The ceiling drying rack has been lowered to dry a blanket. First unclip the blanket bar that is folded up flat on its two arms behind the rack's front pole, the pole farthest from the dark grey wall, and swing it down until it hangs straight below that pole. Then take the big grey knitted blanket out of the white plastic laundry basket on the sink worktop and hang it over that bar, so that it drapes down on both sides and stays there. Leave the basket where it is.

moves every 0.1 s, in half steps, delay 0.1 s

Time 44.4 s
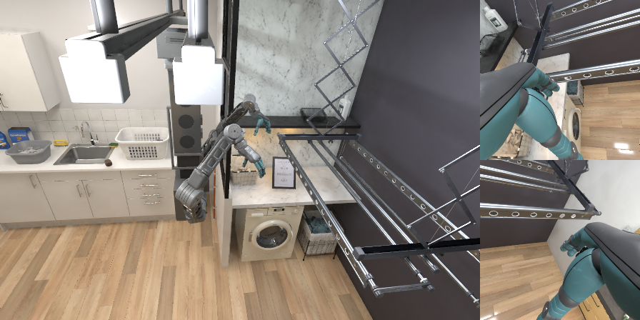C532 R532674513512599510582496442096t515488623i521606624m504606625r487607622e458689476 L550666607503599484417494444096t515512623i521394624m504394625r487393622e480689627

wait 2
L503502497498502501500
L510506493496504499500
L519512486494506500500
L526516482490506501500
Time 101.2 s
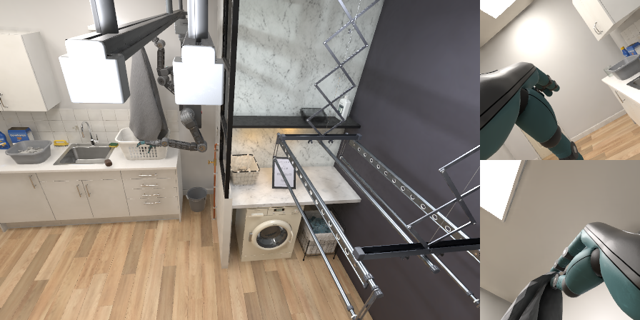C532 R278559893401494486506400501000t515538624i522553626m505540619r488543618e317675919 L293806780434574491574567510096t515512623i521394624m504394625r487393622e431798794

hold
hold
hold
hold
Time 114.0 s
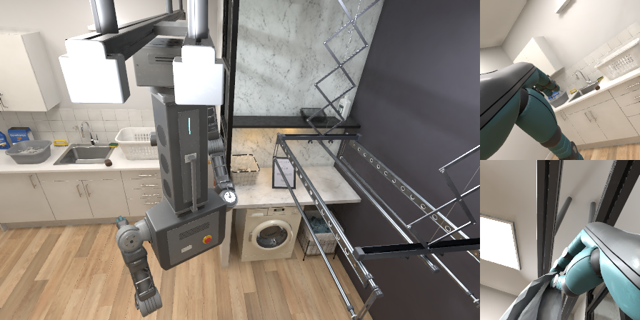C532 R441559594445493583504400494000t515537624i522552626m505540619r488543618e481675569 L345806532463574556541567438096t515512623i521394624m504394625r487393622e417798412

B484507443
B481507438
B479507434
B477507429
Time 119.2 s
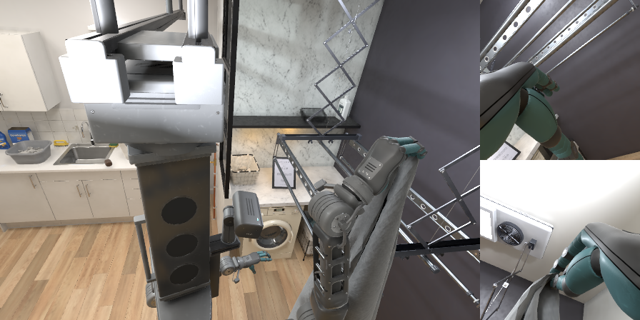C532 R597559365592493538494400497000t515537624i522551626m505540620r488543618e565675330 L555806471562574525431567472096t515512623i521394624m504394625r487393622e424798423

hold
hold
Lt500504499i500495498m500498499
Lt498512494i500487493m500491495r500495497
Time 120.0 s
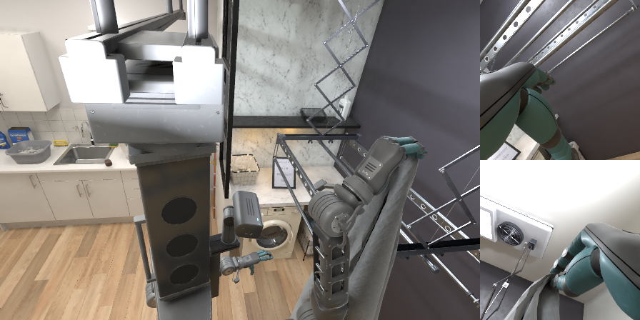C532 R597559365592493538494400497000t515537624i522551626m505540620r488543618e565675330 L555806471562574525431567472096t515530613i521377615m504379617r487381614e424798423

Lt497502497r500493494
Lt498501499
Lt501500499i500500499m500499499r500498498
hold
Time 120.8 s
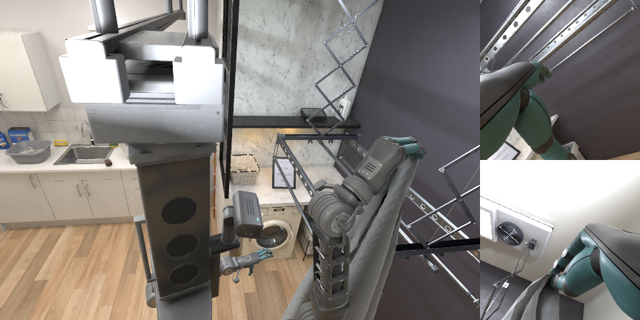C532 R597560365592493538494400497000t515537624i522551626m505540620r488543618e566676330 L555805471562575525431567471096t516536606i521370607m504370608r487369604e424798423

R513582481499498504500 L530466483488500489500e523510506
R515596479499496504500 L536462479486498487500e528510504
R515600479499496504500 L537460477484498488500e530510504
R515600479499496502500 L536460479484498488500e531510506
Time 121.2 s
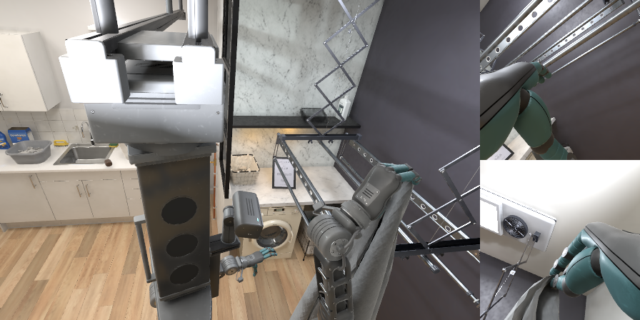C532 R599574362592496539496400498000t515537624i522551626m505540620r488543618e574690326 L560800468566572520435569467096t516536606i521370607m504370608r487369604e428800424

R513598480499496504500 L537460479484500488500e533510505
R515598479499496504500 L536460479486500487500e533508505
R516596477499496504500 L537460477486500487500e532508503
R519596473499498504500 L535462477486500487500e534508502
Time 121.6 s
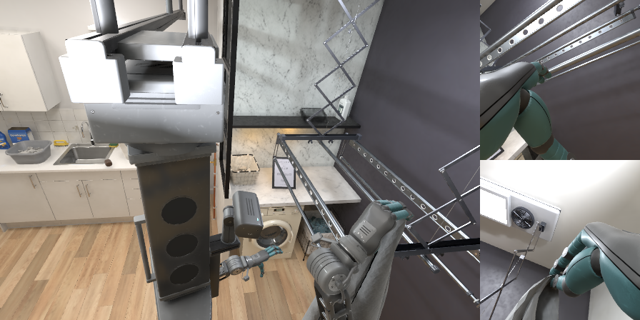C532 R602598357591500542500400500000t515537624i522551626m505540620r488543618e580709319 L568791463573568512442570458096t516536606i521370607m504369608r487369604e435802424

R523594470499498504500 L537462477483500486500e537508504
R526592467499498504500 L537462479483498486500e537506504
R529590462499498504500 L537462479484498488500e538504503
R530588460499498504500 L536462479484500488500e538504503
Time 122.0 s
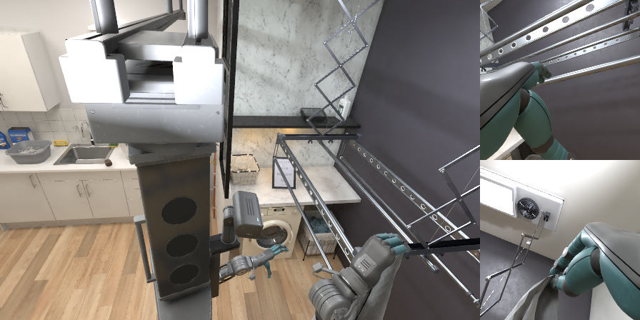C532 R606619352590503543503400501000t515537624i522551626m505540620r488543618e581728311 L575783458578562506449570450096t516536606i521370607m504369608r487369604e442803425

R534586459499498504500 L535462477484500488500e537504506
R537586456499498502500 L536466479485500490500e536502508
R537584456499498502500e461588468 L534468480483502491500e536502510
R537584456499498502500e457584473 L532468480483502491500e535502513
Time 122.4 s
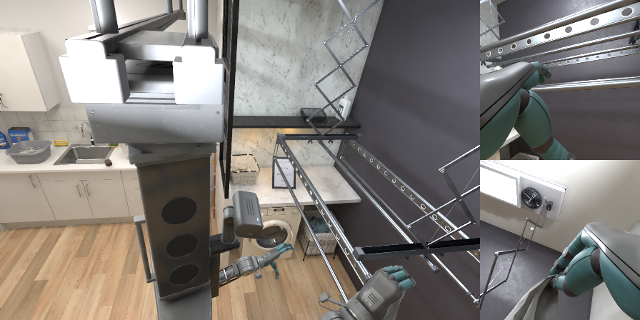C532 R613638344589507545506400503000t515537624i522551626m505540620r488543618e575748302 L582775453583556499454567442096t516536606i521370607m504369608r487369604e450804426

R537584456499498504500e453580476 L532470480483502491500e534502515
R539584455e449574475 L530472481483502491500e532500518
R539584457499498502500e446570478 L528476483481502493500e531500520
R545582462499496502500e446560480 L528478483481504493500e530500524
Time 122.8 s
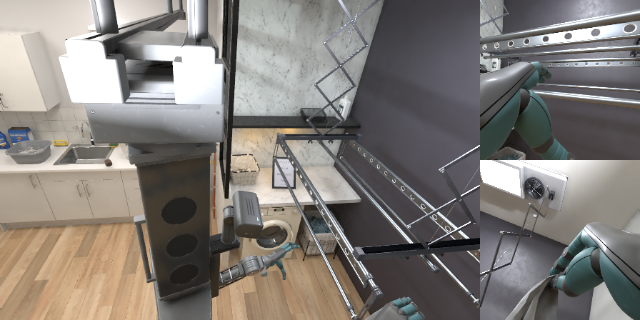C532 R620655336588510546509401505000t515537624i522551626m505540620r488543618e565765296 L588770449586551492457563435096t516536606i521370607m504369608r487369604e457804429

R551578468499492504500e451550481 L527478486481504493500e529498527
R561576480501488502500e456536479 L525482484482504495500e527498528
R570572490501484502500e466522477 L525484484482504495500e527498529
R580564502501482502500e481506478 L525484486480504495500e526498532
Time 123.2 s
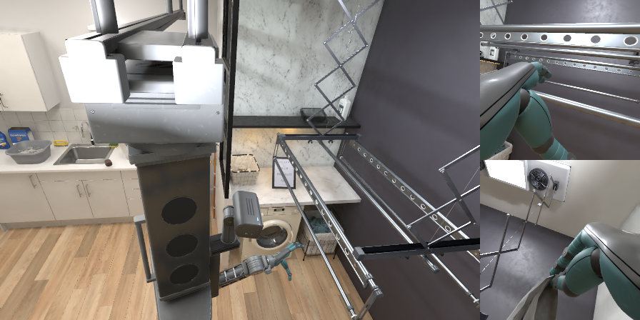C532 R631676329585514550512401507000t515537624i522551626m505540620r488543618e554776291 L594765445588544483458555428096t516536606i521370607m504369608r487369604e463804434

R584556511501478502500e500492487 L523482487480506495500e526496532
R587552518500476500500e517488509 L523484487482506495500e526494530
R588550524500474500500e534486536 L523486487482504495500e524494531
R585546535501472502500e546482557 L525484486482504495500e526492530
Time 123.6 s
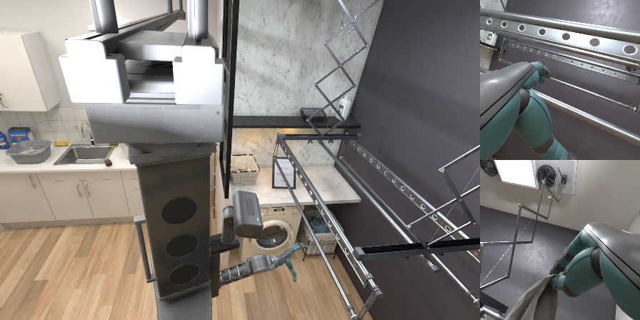C532 R648690331577516562512401510000t515537624i522551626m505540620r488543618e553775289 L598762442589539474457546422096t516536606i521370607m504369608r487369604e468803440

R581538547502470501500 L525484486482506497500e527492529
R571532565502466499500 L523484487482506497500e526492530
R562524578501464498500 L523484487480506495500e525490528
R549512588501466498500 L523484487480504495500e525488528
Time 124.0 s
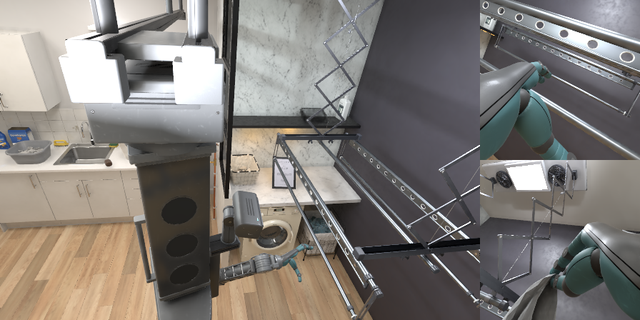C532 R664701341562518577511402513000t514537624i522551626m505540620r488543618e563771301 L603758439588532466456537418096t516536606i521370607m504369608r487369604e473802446

R538502593502466499500 L525484484482504495500e524488526
R524498595502468499500 L523484487482506495500e524488526
R515494594502470499500 L523484487482506495500e524486526
R503492589502474499500 L523484487480506497500e526486524
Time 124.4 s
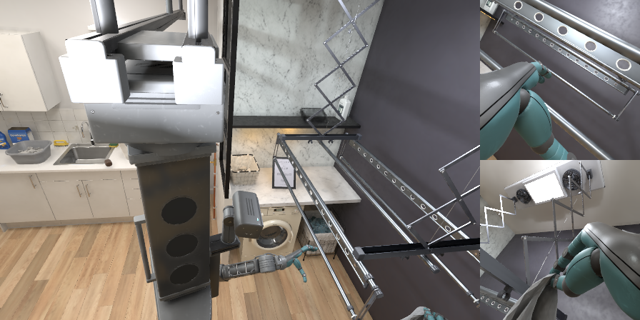C532 R672705360542517589507402516000t514537624i522551626m505540620r488543618e573759314 L607755436588524460454527415096t516536606i521370607m504369608r487369604e478800452

R498490584500478500500 L525486486480504497500e525484522
R492490578502480499500 L525486486482504495500e525484522
R486490573502482499500 L523484487482506495500e523484522
R480490568502484499500 L523484487482506495500e525484520
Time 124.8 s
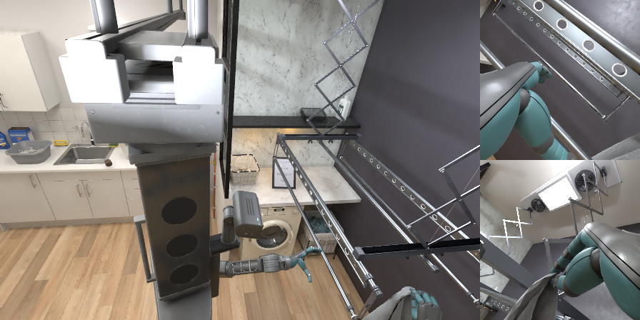C532 R671706378526518595505402517000t514537624i522551626m505540620r488543618e577751324 L612752433587516454452517414096t516536606i521370607m504369608r487369604e483796456

R479490564502486499500 L523484487482504495500e524484518
R479490564502486499500 L525484484482504495500e526482517
R477490563500486500500 L525484484480506495500e525482515
R480490554501488502500 L521486487484506496500e520484513
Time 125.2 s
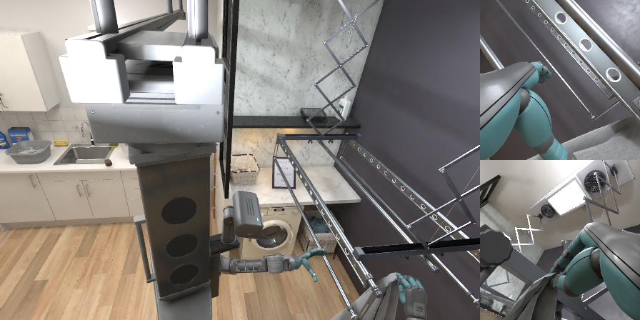C532 R666706392516517597502401517000t514537624i522551626m505540620r488543618e577748330 L616749430586507450449507414096t516536606i521370607m504369608r487369604e489793460

R485492542502490501500 L516490491489504497500e515488510
R492492523 L509494495493502498500e510492505
R498490509502498499500 L506496498
hold
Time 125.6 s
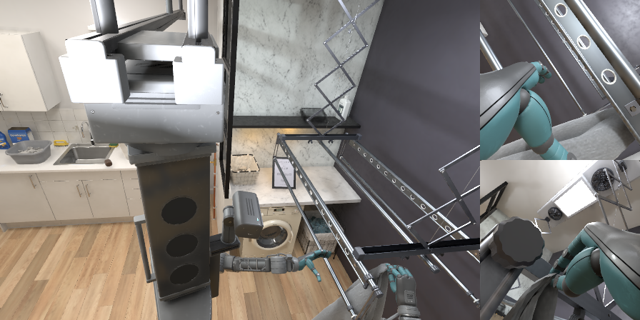C532 R663706401509517598502402517000t514537624i522551626m505540620r488543618e577746335 L619747428585500447447501415096t516536606i521370607m504369608r487369604e492791462

hold
R502492499
hold
R502490499
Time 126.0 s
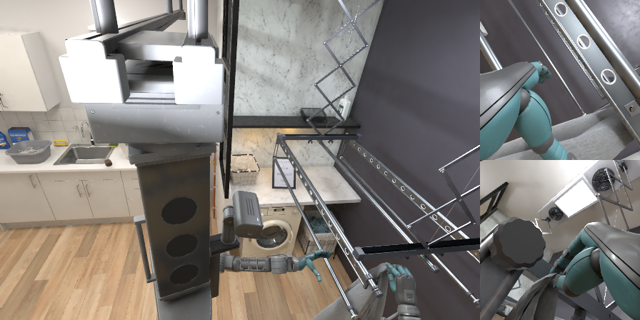C532 R662706401509518598502402518000t514537624i522551626m505540620r488543618e577746335 L620746428584500447447500416096t516536606i521370607m504369608r487369604e492791462

R504488499 L504498501
L504496501
hold
hold
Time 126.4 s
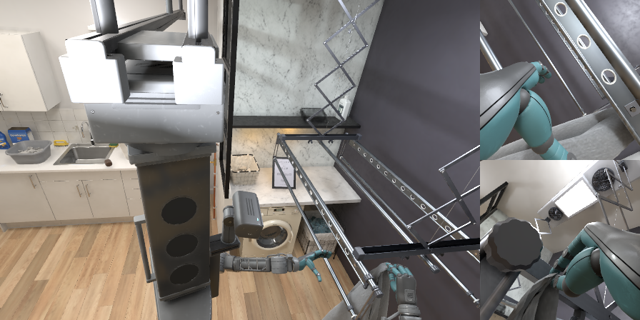C532 R663705401509518598501402517000t514537624i522551626m505540620r488543618e578745335 L620746428584500447447500416096t516536606i521370607m504369608r487369604e492790462

hold
hold
hold
hold
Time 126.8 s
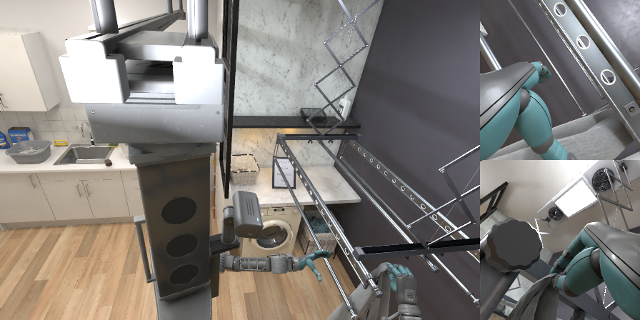C532 R663705401509518598501402517000t514537624i522551626m505540620r488543618e578745335 L620746428584500447447500416096t516536606i521370607m504369608r487369604e492790462

hold
hold
hold
hold
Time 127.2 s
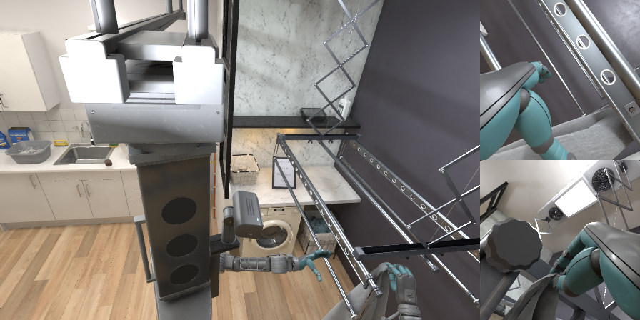C532 R663705401509518598502402517000t514537624i522551626m505540620r488543618e578745335 L620746428584500447447500416096t516536606i521370607m504369608r487369604e492790462

hold
hold
hold
hold
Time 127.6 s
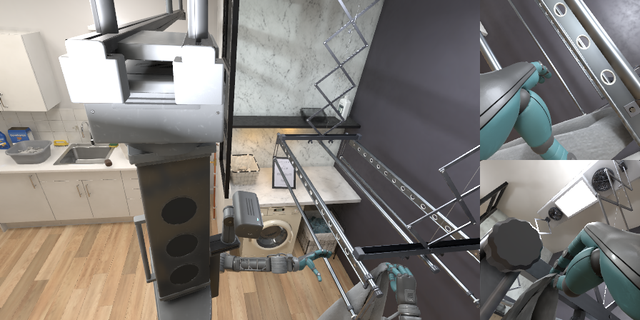C532 R663705401509518598502402517000t514537624i522551626m505540620r488543618e578745335 L620746428584500447447500416096t516536606i521370607m504369608r487369604e492790462

hold
hold
hold
hold
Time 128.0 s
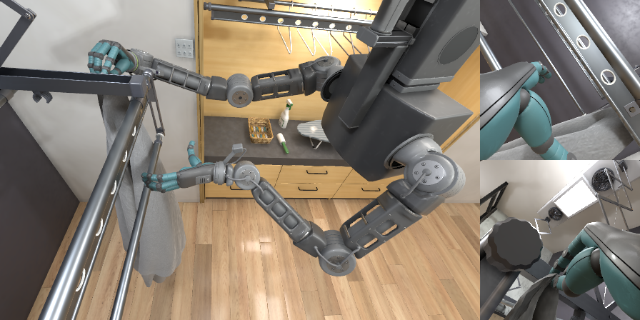C548 R421582389484518403497402483000t514537624i522551626m505540620r488543618e511621449 L462622359420500559559500580096t516536606i521370607m504369608r487369604e587667316

hold
hold
hold
hold
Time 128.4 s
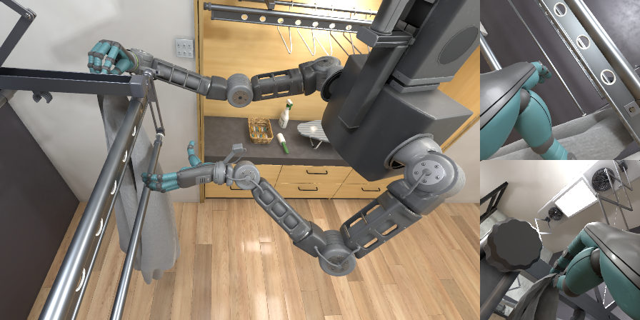C548 R421582389484518403497402483000t514537624i522551626m505540620r488543618e511621449 L462622359420500559559500580096t516536606i521370607m504369608r487369604e587667316

hold
hold
hold
hold
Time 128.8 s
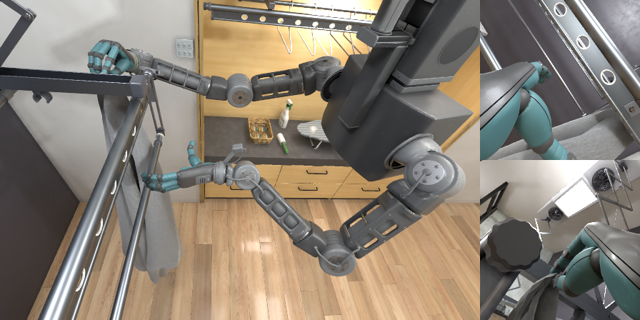C548 R421582389484518403497402483000t514537624i522551626m505540620r488543618e511621449 L462622359420500559559500580096t516536606i521370607m504369608r487369604e587667316

hold
hold
hold
hold
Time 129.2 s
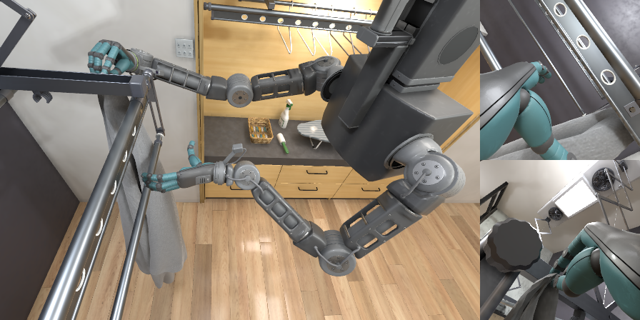C548 R421582389484518403497402483000t514537624i522551626m505540620r488543618e511621449 L462622359420500559559500580096t516536606i521370607m504369608r487369604e587667316

hold
hold
hold
hold
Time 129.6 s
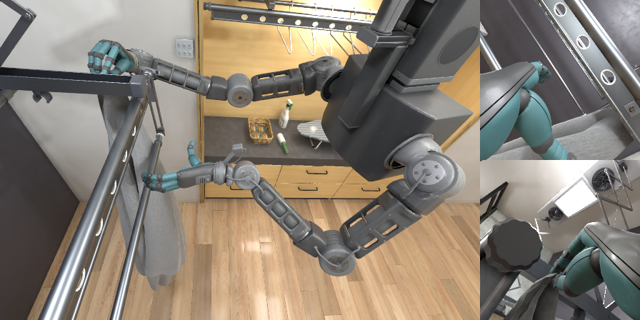C548 R421582389484518403497402483000t514537624i522551626m505540620r488543618e511621449 L462622359420500559559500580096t516536606i521370607m504369608r487369604e587667316

hold
hold
hold
hold
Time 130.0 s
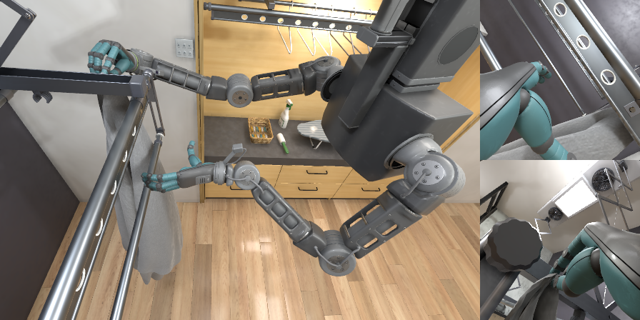C548 R421582389484518403497402483000t514537624i522551626m505540620r488543618e511621449 L462622359420500559559500580096t516536606i521370607m504369608r487369604e587667316

hold
hold
hold
hold
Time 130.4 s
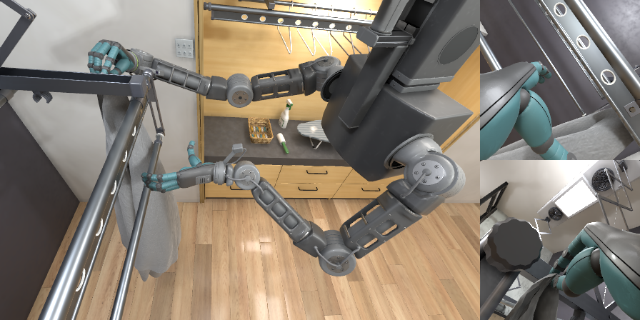C548 R421582389484518403497402483000t514537624i522551626m505540620r488543618e511621449 L462622359420500559559500580096t516536606i521370607m504369608r487369604e587667316

hold
hold
hold
hold
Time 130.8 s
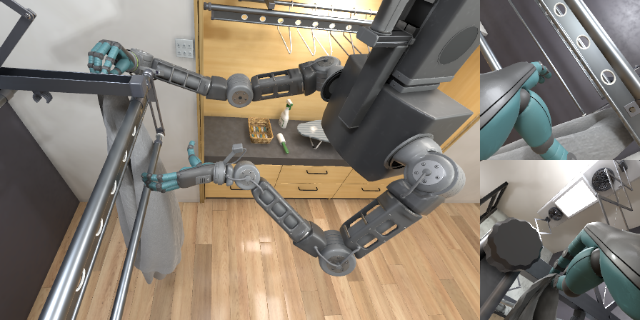C548 R421582389484518403497402483000t514537624i522551626m505540620r488543618e511621449 L462622359420500559559500580096t516536606i521370607m504369608r487369604e587667316

hold
hold
hold
L478498508500502500500e480484492
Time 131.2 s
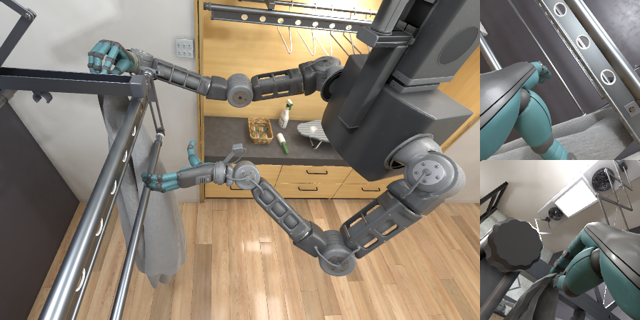C548 R421582389484518403497402483000t514537624i522551626m505540620r488543618e511621449 L462622359420500559559500580096t516536606i521370607m504369608r487369604e587667316

L454498519500504500500e459470492
R498490501 L424496531500506500500e439458508
L406498540500508500500e430454530
L399498544500508500500e427450544
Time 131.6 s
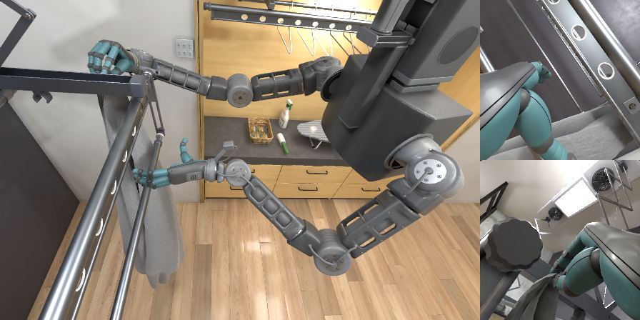C548 R421582389484517403497402483000t514537624i522551626m505540620r488543618e511622449 L454622363421500561561500579096t516536606i521370607m504369608r487369604e580662316

L405500548500508500500e431448549
L413500554499506498500e435440543
L423498557500506500500e437432538
L430496558500506500500e443428536
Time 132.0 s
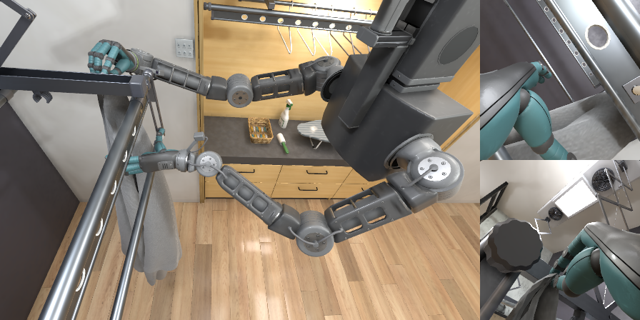C548 R421582389484518403497402483000t514537624i522551626m505540620r488543618e511622449 L435623373425500566566500575096t516536606i521370607m504369608r487369604e566651325

L436498558e448428545
L439498559500504500500e453424556
L443498558e459420569
L454498547499502498500e470426567
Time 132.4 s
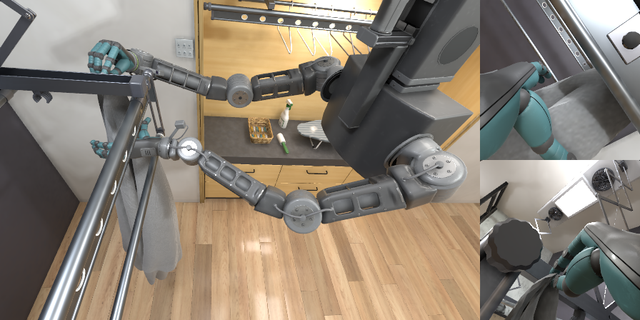C548 R421582389484518403497402483000t514537624i522551626m505540620r488543618e511622449 L422622385427499568568500573096t516536606i521370607m504369608r487369604e555636334

L467498536499502498500e479440559
L481500518e491466538
Lt499501500e495486515
L496498501
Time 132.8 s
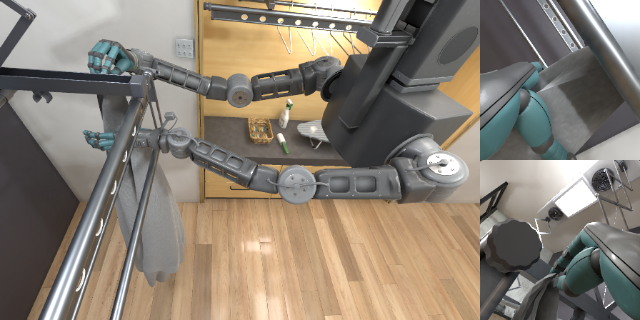C548 R421582389484518403497402483000t514537624i522551626m505541620r488543618e511622449 L415622392428500570570500572096t516536606i521370607m504369608r487369604e550624345

Lt500496505i500505505m500505505r500505505
hold
Li500505504m500505504r500505505
Lt500496503i500506505m500506505r500506505
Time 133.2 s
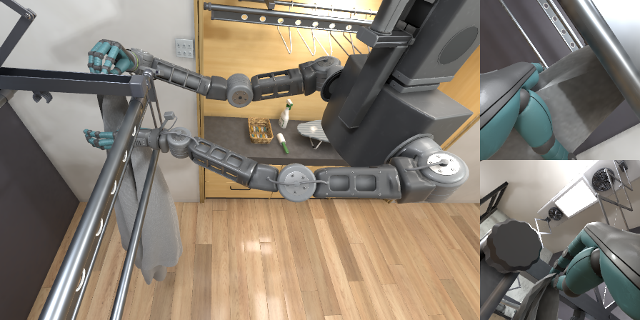C548 R421582389484518403497402483000t514537624i522551626m505541620r488543618e511621449 L415622392428500570570500572096t515535609i521373610m504372611r487371607e550624346

Li500506504m500505504r500507505
Lt500496502i500505504m500505504r500507505
Lt500497502i500506504m500506504r500506504
Lt500497502m500506504r500506504
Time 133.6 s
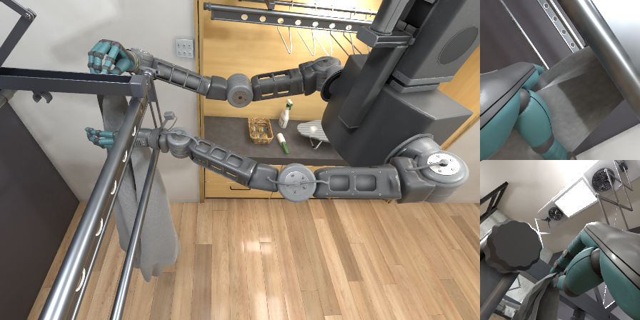C548 R421582389484518403497402483000t514537624i522551626m505541620r488543618e511621449 L415622392428500570570499572096t515530613i521381616m504379617r487380614e550624346

Lt499497502i500506504m500505504r500506504
Lt499497502i500505503m500505503r500506503
Lt500495503i500505503m500506503r500506503
Lt500495503i500506503m500506503r500506503
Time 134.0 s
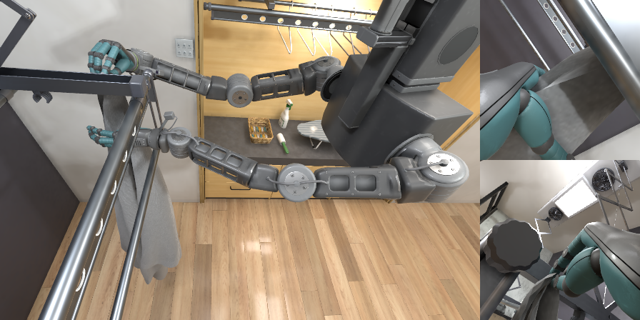C548 R421582389484518403497402483000t514537624i522551626m505541620r488543618e511621449 L415622392428500570570499572096t515526615i521386620m504385621r487386618e550624346

Lt500494503i500505503m500505503
Lt500495503i500505503m500505502r500505501
Lt501496502i500505502m500505501r500505500
Lt501494503i500505502m500505500r500506500
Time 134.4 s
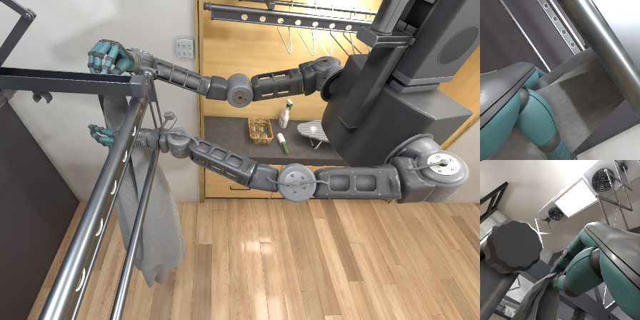C548 R421582389484518403497402483000t514537624i522551626m505541620r488543618e511621449 L415622392428500570570500572096t514520619i521392623m504392625r487393621e550624346

Lt501494503m500505500r500506500
Li500505501m500505500r500506500
Lt501496502m500505500r500506500
Lt501495502i500505500m500505500r500506500
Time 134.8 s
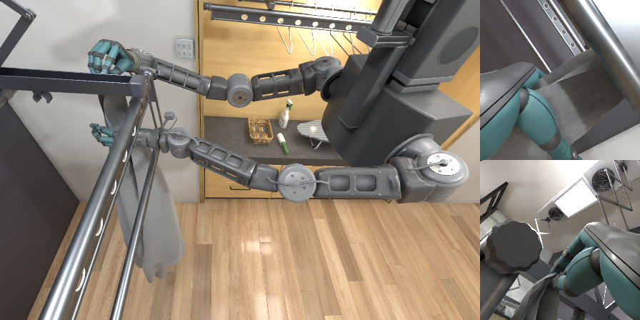C548 R421582389484518403497402483000t514537624i522551626m505541620r488543618e511621449 L415622392428500570570500572096t514514622i521398625m504400625r487402621e550624346

Li501504500m500505500r500506500
Lt501495502i501504500m500505500r500506500
Li500504500m500505500r500506500
Lt500495501i500504500m500505500r500506500
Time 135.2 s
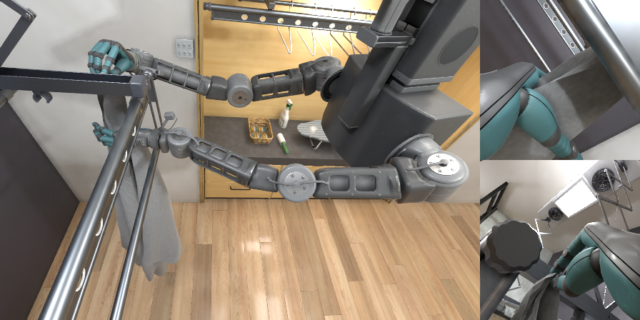C548 R421582389484518403497402483000t514537624i522551626m505541620r488543618e511621449 L415622392428500570570500572091t515511623i521404626m504405625r487408621e550624346

Lt500495501i500504500m500505500r500506501
Lt501495500i500504500m500505500r500506501
Lt501496500i500504500m500505500r500505500
Lt501496500i500504500m500505500r500505500
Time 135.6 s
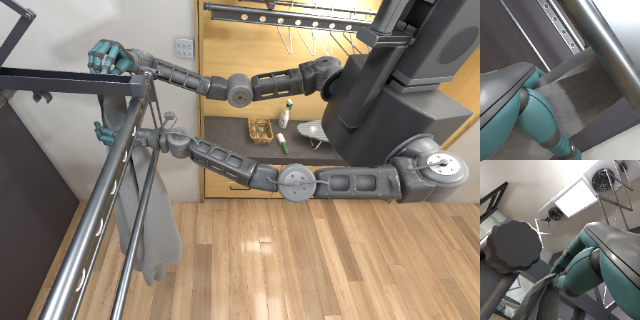C548 R421582389484518403497402483000t514537624i522551626m505541620r488543618e511621449 L415622392428500570570500572079t514505625i521410626m504413625r487416622e550624346

Lt500495500i500504500m500505500r500505500
Lt500495500i500504500m500505500r500505500
Lt500495500i500504500m500505500r500505500
Lt501495500i500504500m500505500r500505500
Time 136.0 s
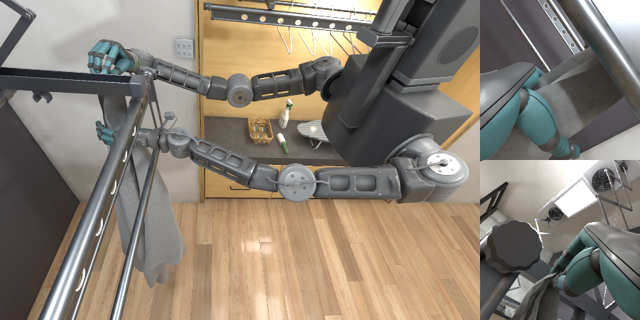C548 R421582389484518403497402483000t514537624i522551626m505541620r488543618e511621449 L415622392428500570570500572068t514500624i521415626m504419625r487422622e550624346

Lt501494500i500504500m500505500r500505500
Lt501494500i500505500m500505500r500505500
Lt500494500i500505500m500505500r500505500
Lt500493500i500505500m500505500r500505500
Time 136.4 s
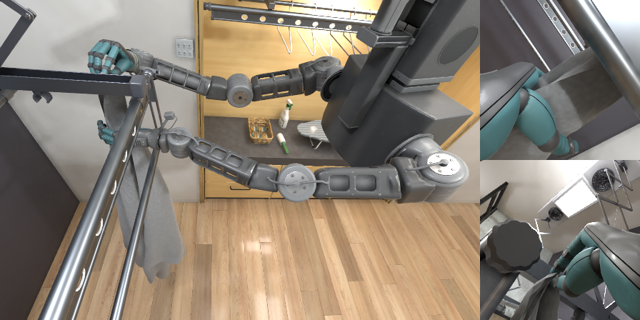C548 R421582389484518403497402483000t514537624i522551626m505541620r488543618e511621449 L415622392428500570570500572057t515495624i521420626m504425625r487427622e550624346

Lt500493500i500506500m500505500r500506500
Lt501493500i500506500m500505500r501506500
Lt501493500i500506500m500505500r501506500
Lt501494500i500506500m500505500r500506500
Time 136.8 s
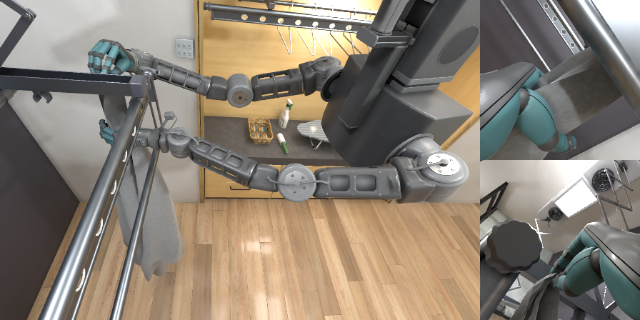C548 R421582389484517403497402483000t514537624i522551626m505541620r488543618e511621449 L415622392428500570570500572046t514490624i521426626m504431625r487432622e550624346

Lt500499501i500506500m500505500r500506499
Li500506500m500505500r500507499
Lt501499500i500507500m500505500r500506499
Li500507500m500505500r500505500
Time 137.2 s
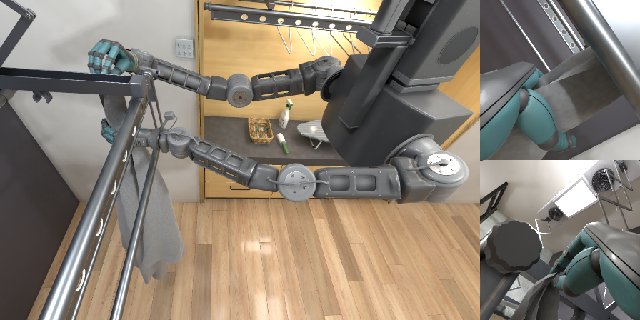C548 R421582389484517403497402483000t514537624i522551626m505541620r488543618e511621449 L415622392428500570570500572038t514489625i521434626m504438625r487438622e550624346

Li500507500m500505500r500505500
Li500502499m500505500r500506500
Lm500506500r500506500
Lm500506500r501507499
